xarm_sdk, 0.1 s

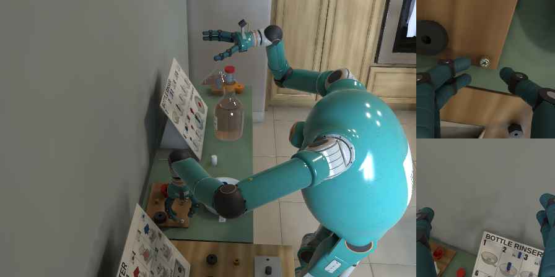R 522 -136 491, 83 55 -7, 55 -82 16, 126, tips 0 -75 146, 12 74 147, -12 74 147. L 492 289 56, 0 1 -100, -90 -43 0, 35, tips 0 26 146, 12 -26 146, -12 -25 147. Base. Camera -11 1469 1269, 27 -77 -57, -95 -32 -1
right.set_servo_cartesian([521.8, -136.4, 491.1, 114.8, -79.9, 99.0])
right.set_gripper_position(850)
right.move_thumb(0.0, -74.9, 145.6)
right.move_index(11.5, 73.6, 146.7)
right.move_middle(-11.5, 73.6, 146.7)
left.set_servo_cartesian([491.7, 289.1, 55.6, 180.0, 0.5, -64.8])
left.set_gripper_position(236)
left.move_thumb(0.0, 26.4, 145.6)
left.move_index(11.5, -25.9, 146.4)
left.move_middle(-11.5, -25.5, 146.5)
base.move(0.0, 0.0, 0.0)

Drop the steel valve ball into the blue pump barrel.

right.set_servo_cartesian([521.5, -136.9, 491.1, 114.6, -79.9, 99.2])
left.set_servo_cartesian([491.7, 289.0, 49.7, 180.3, 0.3, -64.8])
left.set_gripper_position(237)
left.move_thumb(0.0, 26.1, 145.5)
left.move_index(11.5, -25.5, 146.3)
left.move_middle(-11.5, -25.0, 146.4)
base.move(-0.1, 0.0, 0.0)
